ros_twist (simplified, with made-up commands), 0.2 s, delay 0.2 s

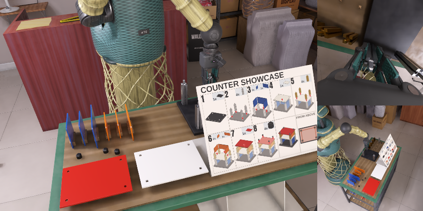R 584 153 888, 0 0 -100, -16 -99 0, 22. Camera 1474 -425 1491, -78 29 -56, 39 92 -8

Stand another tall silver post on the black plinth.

twist: {linear: {x: 0.001, y: 0.000, z: -0.011}, angular: {x: 0.00, y: 0.00, z: 0.00}}
gripper: {position: 0.013}
